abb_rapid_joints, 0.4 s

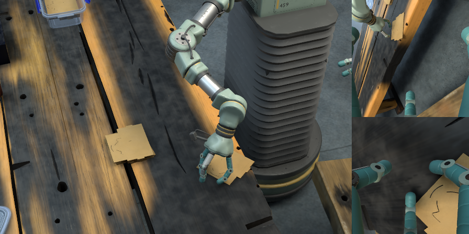R joints 80 55 -98 80 75 -83 -65, 601 -513 30, 32 -44 -84, -50 67 -55, 61, tips 0 -38 146, 33 20 147, -33 20 147. L joints 106 36 -121 95 -20 48 136, 496 19 215, -13 -86 -49, -82 37 -44, 142, tips 0 82 147, 71 -41 147, -71 -41 147. Torso joints 289. Camera 1746 -970 1482, -69 21 -69, 30 95 -1
T_ROB_R: MoveAbsJ [79.6,54.9,-98.2,80.2,75.4,-82.8,-64.7], vmax, fine, tool0;
T_ROB_R: g_MoveTo 60.7;
T_ROB_R: Set_thumb [0.0,-37.9,146.3];
T_ROB_R: Set_index [32.7,19.9,147.0];
T_ROB_R: Set_middle [-33.5,19.9,147.0];
T_ROB_L: MoveAbsJ [105.9,36.2,-121.5,94.9,-20.1,48.3,135.5], vmax, fine, tool0;
T_ROB_L: g_MoveTo 142.1;
T_ROB_L: Set_thumb [0.0,82.0,146.6];
T_ROB_L: Set_index [71.1,-41.1,146.5];
T_ROB_L: Set_middle [-71.1,-41.1,146.5];
Set_torso [288.6];

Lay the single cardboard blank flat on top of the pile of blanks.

T_ROB_R: MoveAbsJ [79.5,55.8,-98.8,86.0,75.2,-86.1,-59.0], vmax, fine, tool0;
T_ROB_R: g_MoveTo 60.6;
T_ROB_R: Set_thumb [0.0,-38.0,146.2];
T_ROB_R: Set_index [33.3,20.3,147.0];
T_ROB_R: Set_middle [-33.0,20.2,146.9];
